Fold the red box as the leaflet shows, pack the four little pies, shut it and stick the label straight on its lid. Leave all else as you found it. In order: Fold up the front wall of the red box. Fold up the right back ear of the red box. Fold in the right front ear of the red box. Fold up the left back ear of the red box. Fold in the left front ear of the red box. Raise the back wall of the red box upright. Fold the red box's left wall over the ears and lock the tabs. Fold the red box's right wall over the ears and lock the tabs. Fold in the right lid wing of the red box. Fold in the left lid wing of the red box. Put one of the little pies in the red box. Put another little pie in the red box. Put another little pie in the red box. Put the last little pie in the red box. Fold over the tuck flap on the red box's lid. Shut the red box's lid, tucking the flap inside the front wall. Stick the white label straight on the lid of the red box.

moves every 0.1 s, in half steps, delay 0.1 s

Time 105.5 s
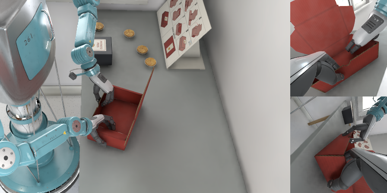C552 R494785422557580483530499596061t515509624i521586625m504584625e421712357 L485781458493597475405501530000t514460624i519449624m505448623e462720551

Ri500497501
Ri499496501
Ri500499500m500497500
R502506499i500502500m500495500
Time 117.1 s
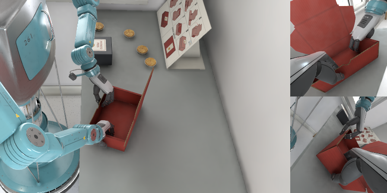C552 R493787418528596492530499595024t516530624i521569625m504569624e444691357 L485781458493596474405501531000t515460624i517448625m504447623e462721550

R499498494t502523492i499482495m500492498
R499498494502500500500i499481494
R499498494502500500500
R500498492
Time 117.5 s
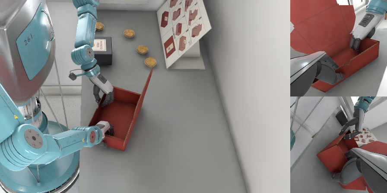C552 R493787417529596495530496595022t516532623i521569626m504569625e443691356 L485781458493596474405501531000t515460624i517448625m504447623e462721550

R499498489502500499500
hold
Rt501519493m500491497
hold
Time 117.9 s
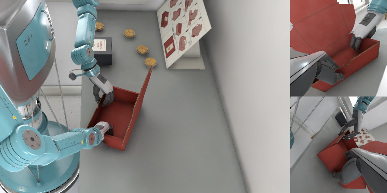C552 R493787417530595497529494595020t516534623i521569626m504569625e442691355 L485781458493596474405501531000t515460624i517448625m504447623e462721550

hold
R501500496t501511496i499488497m500494498 L503510505t502484494i502510496m501503499
R502502499t500502500i500498500m500499500 L503504505t500497499i501502499m500501500
R504502501t500499500i500501500m500501500 L503500505t500501500i500499500m500499500
